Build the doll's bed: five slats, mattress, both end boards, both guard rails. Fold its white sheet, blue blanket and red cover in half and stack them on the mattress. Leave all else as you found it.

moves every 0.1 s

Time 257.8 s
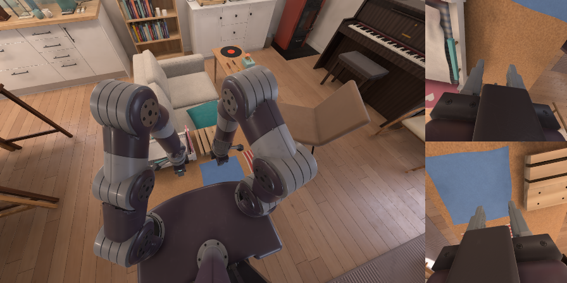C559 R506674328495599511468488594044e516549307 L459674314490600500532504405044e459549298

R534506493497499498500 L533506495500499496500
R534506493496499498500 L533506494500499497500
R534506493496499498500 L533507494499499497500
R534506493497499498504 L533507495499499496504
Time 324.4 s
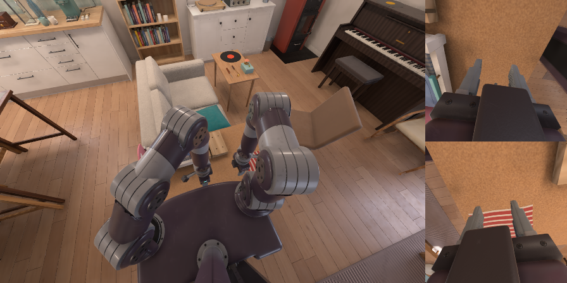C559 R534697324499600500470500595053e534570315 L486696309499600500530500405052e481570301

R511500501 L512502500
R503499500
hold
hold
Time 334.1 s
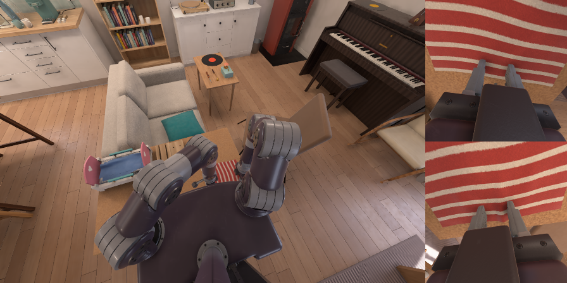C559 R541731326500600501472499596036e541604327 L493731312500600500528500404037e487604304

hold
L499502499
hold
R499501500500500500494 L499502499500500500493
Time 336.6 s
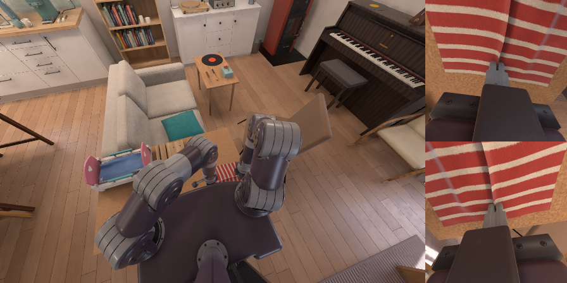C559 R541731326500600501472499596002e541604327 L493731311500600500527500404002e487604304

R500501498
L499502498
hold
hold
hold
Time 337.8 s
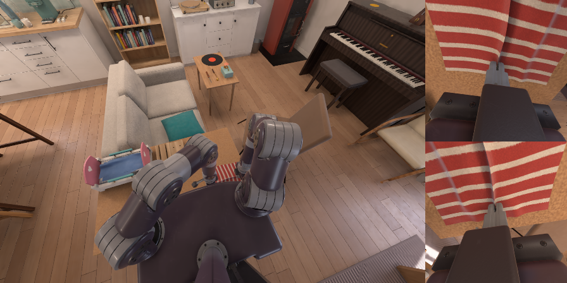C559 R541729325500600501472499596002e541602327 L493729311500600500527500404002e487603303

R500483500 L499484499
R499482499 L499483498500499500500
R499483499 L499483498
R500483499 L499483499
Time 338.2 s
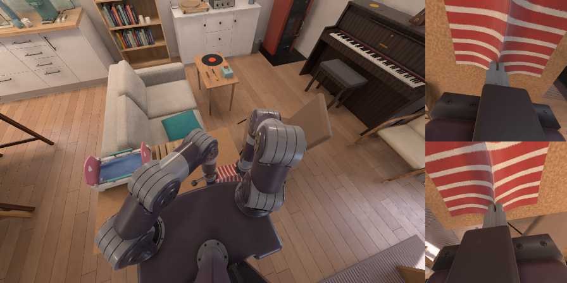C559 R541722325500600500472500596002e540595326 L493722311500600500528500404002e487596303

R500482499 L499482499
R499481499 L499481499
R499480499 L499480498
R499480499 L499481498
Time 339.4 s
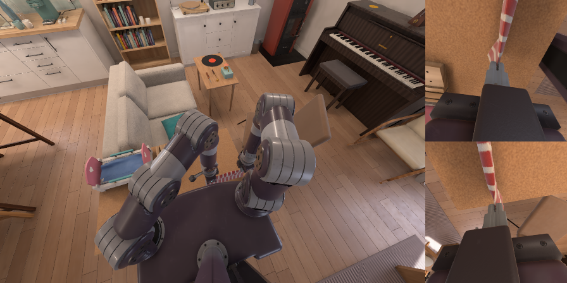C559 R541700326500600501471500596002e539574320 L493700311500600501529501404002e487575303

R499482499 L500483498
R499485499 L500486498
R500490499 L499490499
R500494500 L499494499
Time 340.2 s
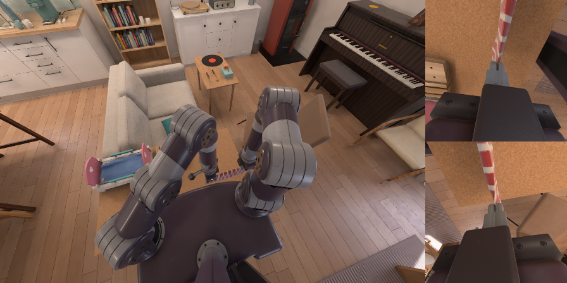C559 R541695326500600500471500596002e539568319 L493695311500600500529500404002e485569301

hold
hold
hold
hold
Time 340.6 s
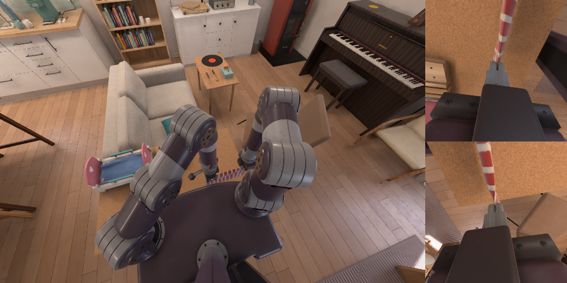C559 R541695326500600500471500596002e539568319 L493695311500600500529500404002e485569301

hold
hold
B500506500
B500517500
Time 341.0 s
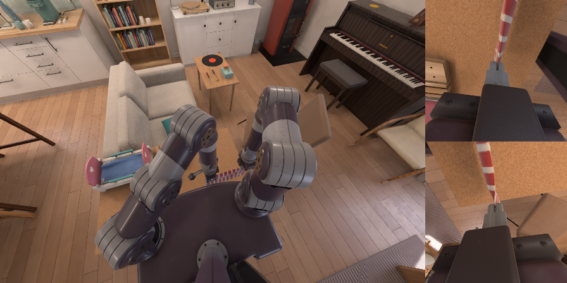C559 R540695325500600500471500596002e538568318 L493695311500600500529500404002e484569301

B501530499
B501542499
R495498498 B501551499
B501559500
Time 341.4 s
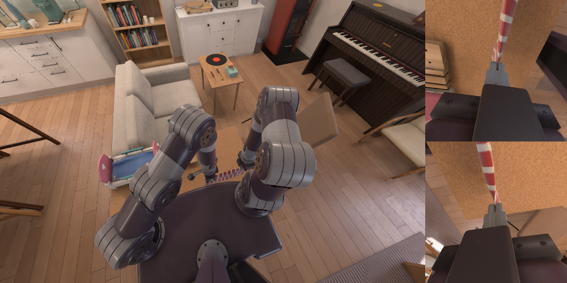C559 R540695325500600500471500596002e541568320 L492695311500600500529500404002e488569302

B501563499
B501565499
B501565499
B501562499
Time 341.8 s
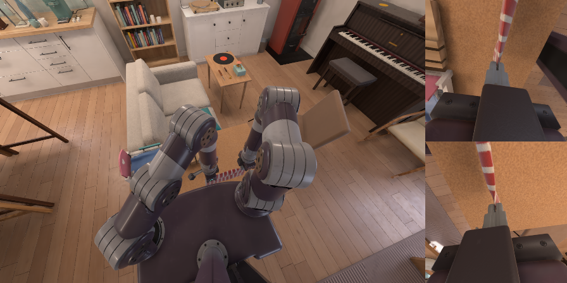C559 R541695326500600500471500596002e542568320 L493695311500600500529500404002e489569302

B501557499
B500550500
B500540500
B501529499
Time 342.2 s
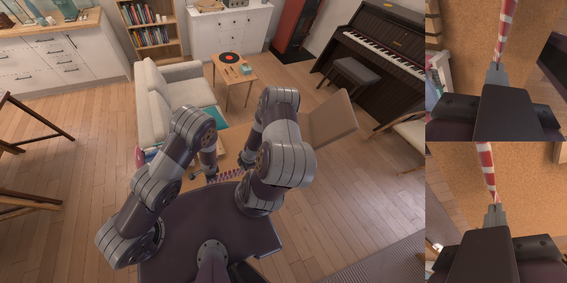C559 R541695326501600500471500596002e542568320 L494695311500600500529500404002e488569302

B501516499
hold
hold
hold
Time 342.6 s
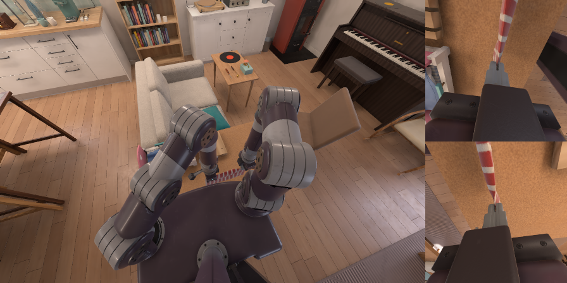C559 R541695326500600500471500596002e539568319 L493695311500600500529500404002e485569301

hold
R498498498500500500500
hold
hold
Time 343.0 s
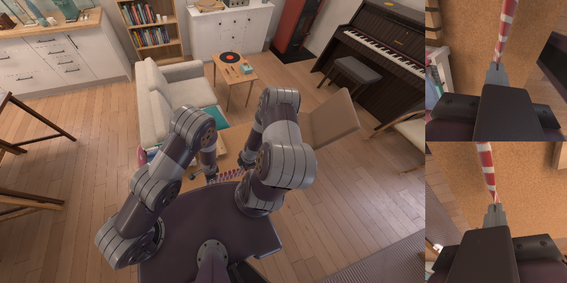C559 R541695325500600500471500596002e539568318 L493695311500600500529500404002e486569301

R500500500
hold
hold
hold
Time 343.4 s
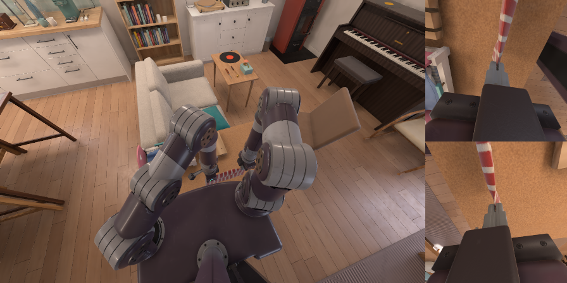C559 R541695326500600500471500596002e539568318 L493695311500600500529500404002e485569301

hold
R494496500 L495496500e499496504
R489492501e490494491 L490491501
R483487503499500500500e485490488 L483487502
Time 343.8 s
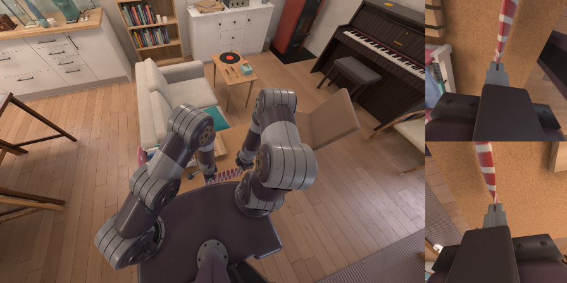C559 R537695326500600500471500596002e537568318 L490694311500600500529500404002e484568302

R479483503499499499500e483489486 L478484502500499500500
R478482504499499499500 L478482504
R478484503 L479485503
R477486502498500500500 L478487502
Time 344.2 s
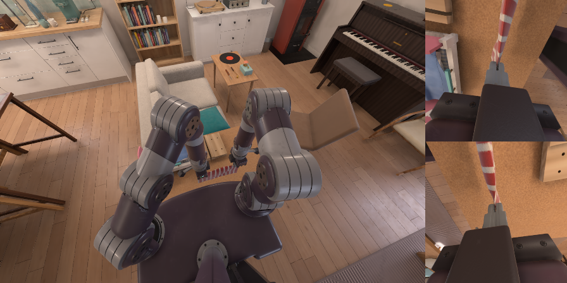C559 R529689328501600499470502595002e530564313 L481689313500600500530500405002e477563303

R476488502 L477488502
R473489502 L475489501
R472490501 L473490501500499501500
R470491500 L471491501e477493498
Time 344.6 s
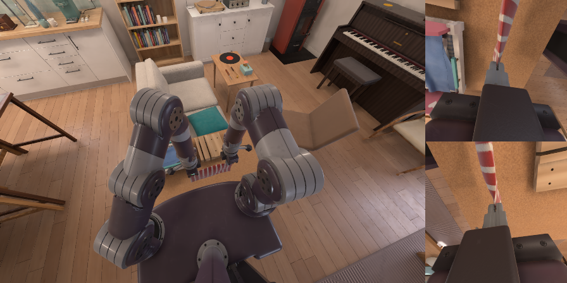C559 R517685329501600497470503595002e523561311 L470685314500600500531500405002e468559304

R469492500 L469492500501500501500
R468494499 L469493500
R468494499500499501500 L470493500501500502500
R470495499 L471494501
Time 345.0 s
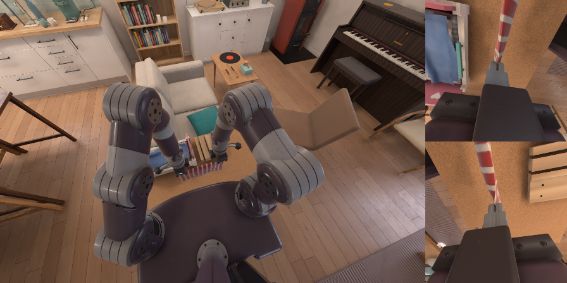C559 R504681329501600498469503595002e516559308 L457681314499600501530501405002e457555304

R470495498501500501500 L471494500
R470496499 L471495499501500502500
R470495498 L471495500
R470495499 L471495500500500502500
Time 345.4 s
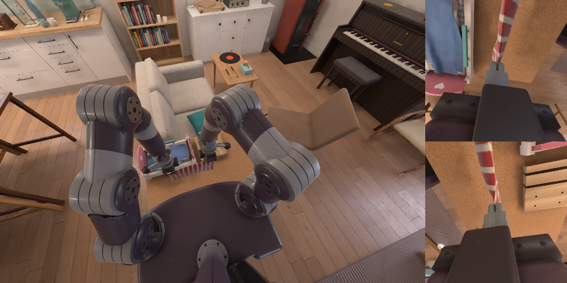C559 R492679329501600499469502595002e510559306 L445680314498600502530502405002e447554302

R471495499 L471495500
R470496499 L472495501501500502500
R470496499 L472495500
R471495499 L472494499
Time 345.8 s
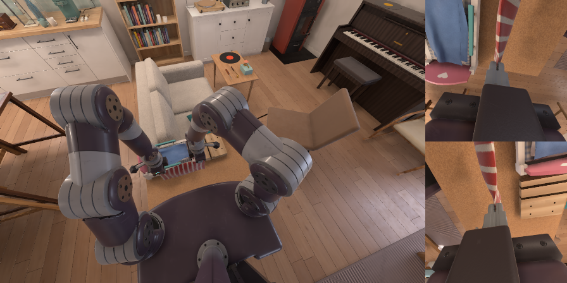C559 R479678329501600498470502595002e503560305 L433678314496600502530503405002e438552300

R471495499 L471495499
R471495499 L471495500501500502500
R471496499 L472495501
R471495499501500501500 L472494500
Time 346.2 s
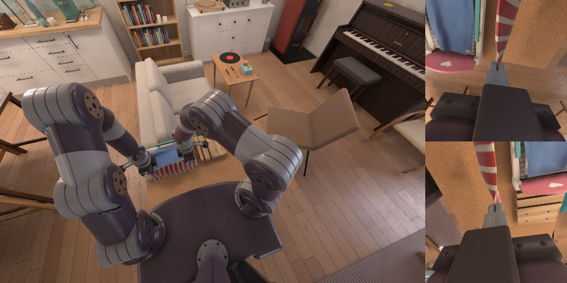C559 R466676329501600498470502595002e497562304 L420676314495600503530504405002e429551298

R472496499 L473494500
R477496499 L477495501
R484497499 L484496501500500501500
R493498500 L492497501
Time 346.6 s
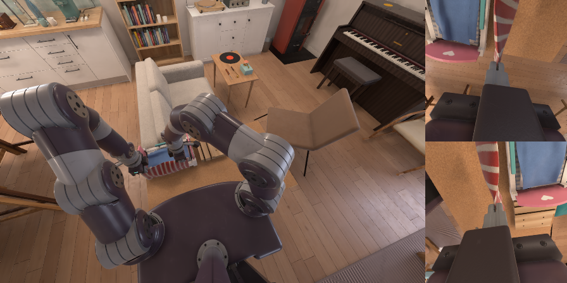C559 R458675329501600499470501595002e493563304 L412675314495600503530505405002e422550296

hold
hold
R501499499
L501499499
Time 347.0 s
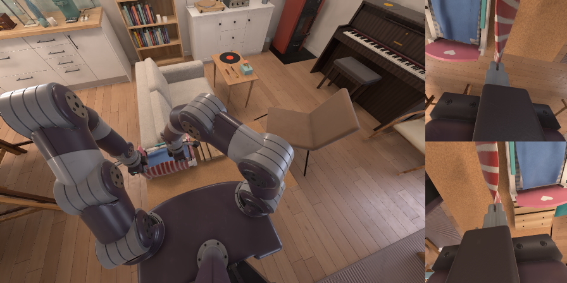C559 R457675329500600499470501595002e492563304 L411675314494600503530505405002e422550296

hold
hold
L502499500
hold
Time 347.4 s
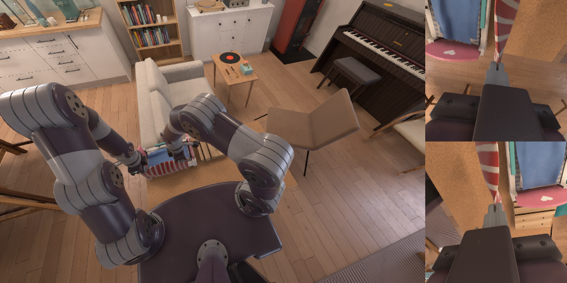C559 R457675329500600499470501595002e492563304 L411675314494600503530505405002e422550296

hold
L501499499
hold
hold
R500499505501500500500 L499499505501500501500
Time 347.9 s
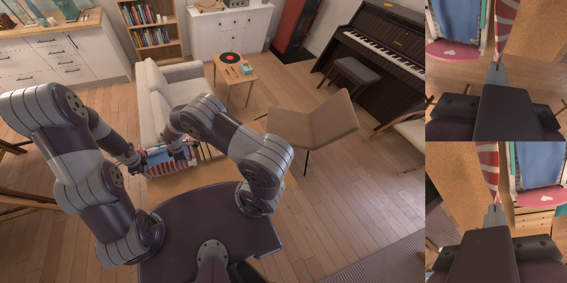C559 R457675329500600499469501595002e492563304 L411675314494600503530505405002e422550296

R498499512502500500500 L497499512503500502500
R495500519503500501500 L495499519504500503500
R494500524504500502500 L493499524504500503500
R494499527505500502500 L492499527505500504500
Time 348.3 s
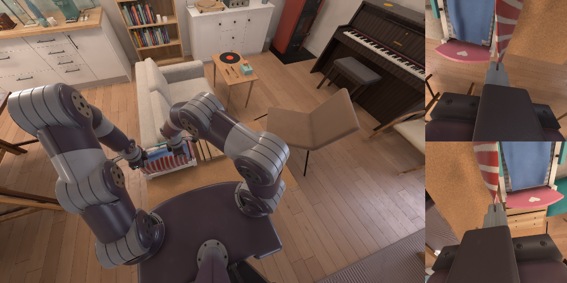C559 R455675338499600503469497595002e492565307 L408675323490599508530511405002e422552298

R493499528505500501500 L491498528505500504500
R493499528505500501500 L491497529505500504500
R493499527505500502500 L491498528505501503500
R493499527505500502500 L491498527505501503500
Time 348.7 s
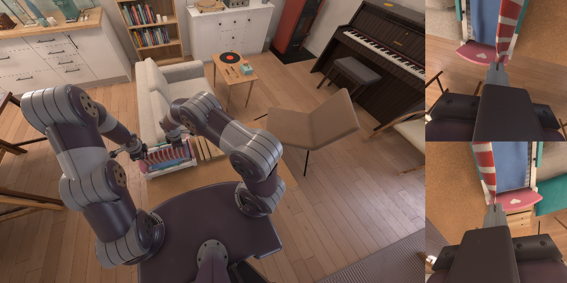C559 R451675350497600509470490595002e490568311 L404675335486598515528518406002e423554301

R493499526506500502500 L492498527505500504500
R492499527508500502500 L492498527505500504500
R492499526508500503500 L492498526505501503500
R492501526508500503500 L492500527505501503500
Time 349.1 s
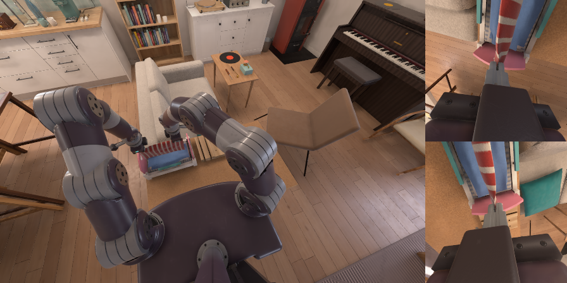C559 R448675360495598518470482594002e489572315 L401675345482596520527525407002e423558304

R492503526508500503500 L492502527505501503500
R493506525507500502500 L492505525504500503500
R494509523506500502500 L493507523503500503500
R494512521506500502500 L493510522503501502500
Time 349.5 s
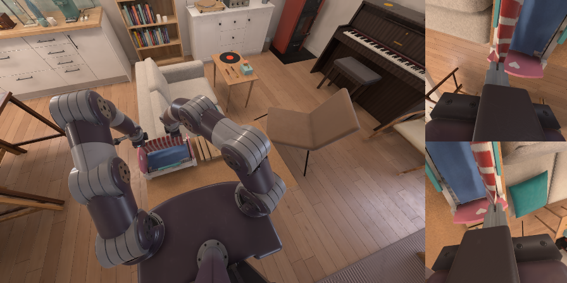C559 R445678371492596526471472591002e488578318 L398678356478594525525530408002e422563308

R494513520506500502500 L493512520503501502500
R496512516505500502500 L495511515503500502500
R498509511 L497508511
R499504505 L499504506501500501500
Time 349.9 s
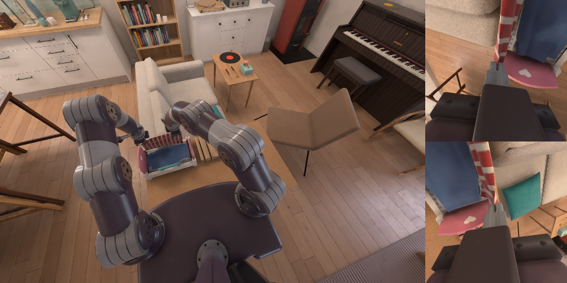C559 R443683379490594532471466590002e486584321 L395683363476593528524534409002e421570311

L500500501
hold
hold
hold
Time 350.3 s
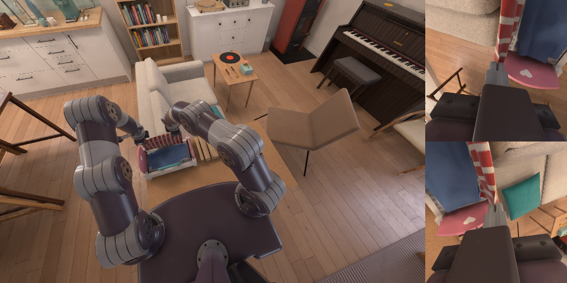C559 R443683379490594532471466590002e486585322 L395683364476593529524534409002e421571312

hold
R502499499
L501499499
R502499499
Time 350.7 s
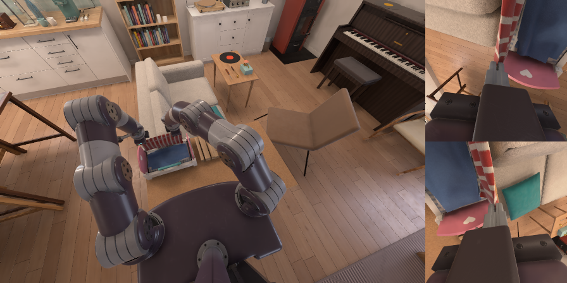C559 R443683379490594532471466590002e486585321 L395683364476593528524534409002e421571312

hold
hold
hold
R501499499501500500500
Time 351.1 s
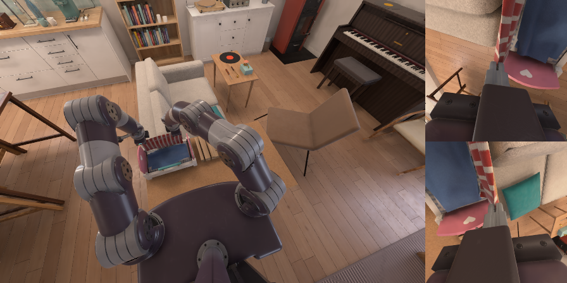C559 R443684379490594532471466590002e486585322 L395683364476593528524534409002e421571312

L501499499
R501499501 L501499501
R501499504 L501499503
R501500506 L501500505
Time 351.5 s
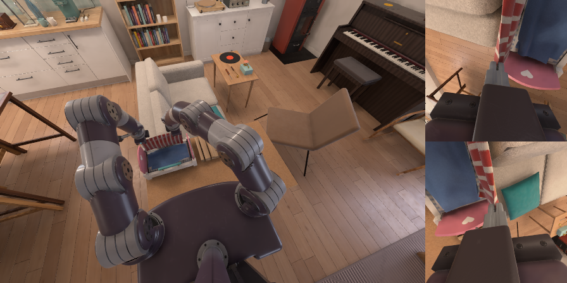C559 R443684380490594533471466589002e486585322 L395683365476593528524534409002e421571312

R500501506 L500501505
R500504504 L500504504
R501507501 L501507502
R502508498 L502507499
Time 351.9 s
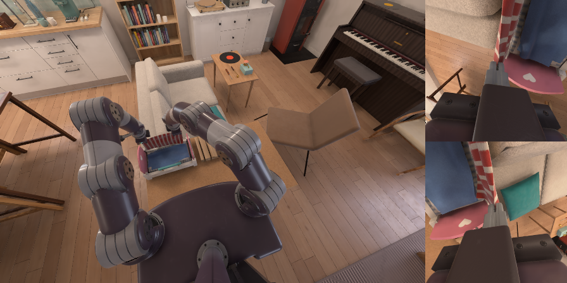C559 R443686382490594533471466589002e486587323 L395686366476593528524534409002e421573314

R502508496 L502507497
R502506495 L502507495
R503505494501500501500 L503506494
R503505493502500501500 L503505493
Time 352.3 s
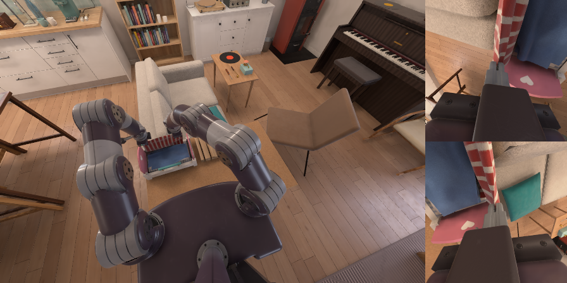C559 R443689380489593534472465589002e486589323 L396689365476593528524534409002e421576314

R504506491 L503505492
R504505491502500500500 L503504491501500501500
R504504491 L503504491
R504504491501500501500 L504504491501501501500
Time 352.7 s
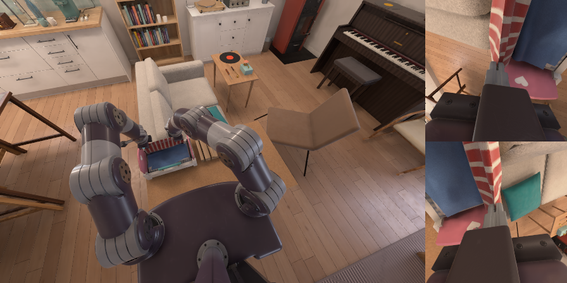C559 R444692376489593536472463588002e486589321 L396691362475592529524535409002e422577313

R504504491502500501500 L504504491
R503504492502500501500 L503504491501500501500
R503504492502500501500 L503504491
R504504492503500501500 L503504492501500501500
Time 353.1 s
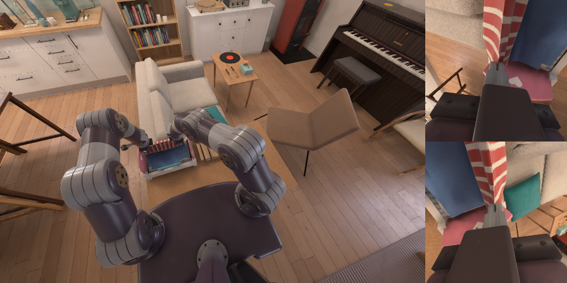C559 R445694373488591538472460587002e487590318 L397694358475592530523536410002e423579309

R504505492503500501500 L503505492501500502500
R504505492503500501500 L504505491
R504504492503500501500 L504504491501501501500
R504504492503500501500 L503504491501501501500
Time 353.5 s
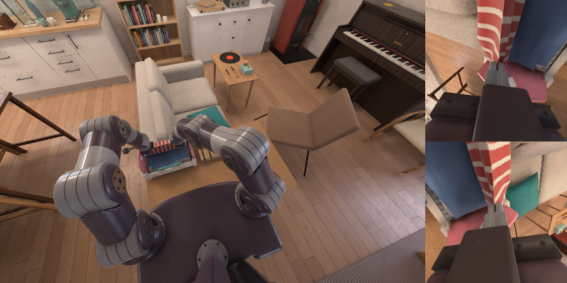C559 R447696370486590542473456585002e489593314 L399696355473591532522538410002e424582306

R503504492503500501500 L503505491
R503505492503500500500 L503505492501500502500
R504505493503500500500 L503505492
R504505493503500501500 L503505492
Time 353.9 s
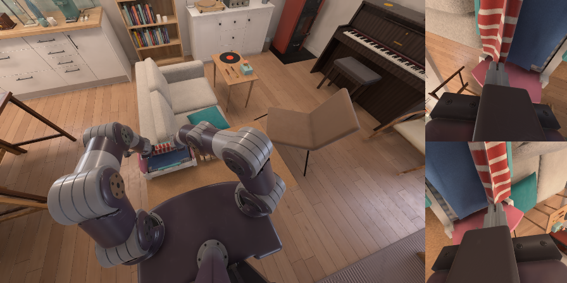C559 R448699367486588546473452583002e491596310 L400699352472590533521539410002e426585302

R503505493503500501500 L503505492500500501500
R503506492503500501500 L503504493
R504505492503500501500 L503505492501500501500
R503505493503500501500 L502505492501500501500
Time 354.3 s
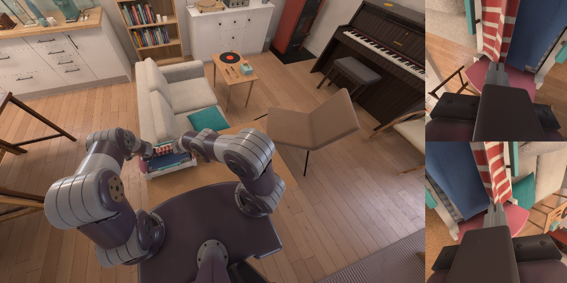C559 R448701364484585549474448581002e493600306 L401701349471590533521540411002e427587299

R503505493503500501500e503507494 L502505492
R503506493503500501500 L503506493500500501500
R503506494503500501500 L503506493500501502500
R503506494503500501500e502508494 L502506493
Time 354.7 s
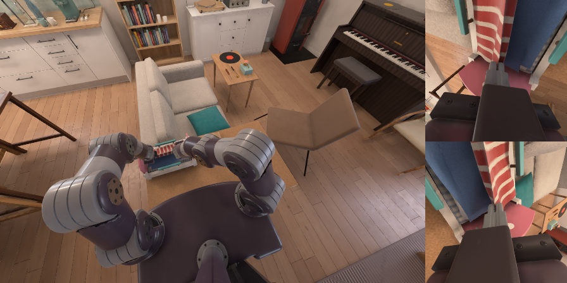C559 R449704362483583553474445579002e495603303 L401704346470589533519540410002e428590297

R504507493504500501500 L502506493501500501500
R504507493504500501500 L502506493501500501500
R503506494503500501500 L503506493501500501500
R503506494503500501500 L503507493501500502500
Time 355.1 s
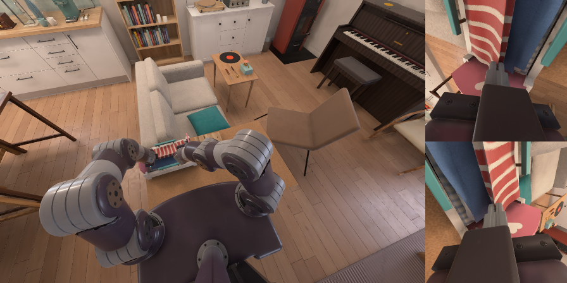C559 R450707359482580557475441577002e495605301 L402706344469589534519541411002e429593294

R503506494504500501500 L502506494
R503506494504500501500 L502506495
R503507495503500501500 L502506495501500501500
R502506496503500501500 L502506495
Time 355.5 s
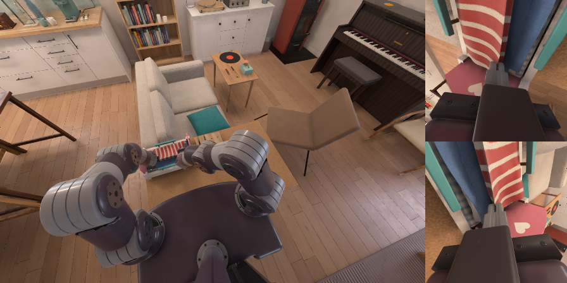C559 R451710357481577561476436573002e494607300 L403710342467588535518542411002e430596292

R502504496 L502504496
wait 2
R501499500
hold
R501499500500500500510e496497502 L500499499500500501510
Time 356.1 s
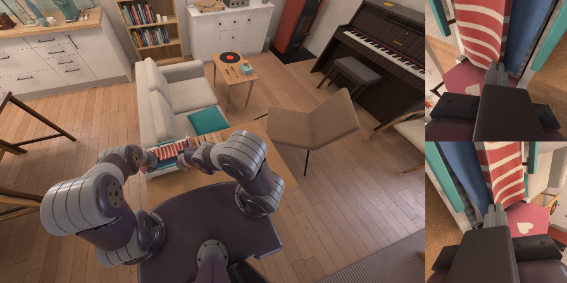C559 R451711356481577561476436573002e494609300 L403710341467588535518543411002e431597291

R501499499498500500507e496496505 L500499499499500501507
R500498499496500500509e496494506 L501499499499500500511
R500499499495500499500
R500498499496500499500
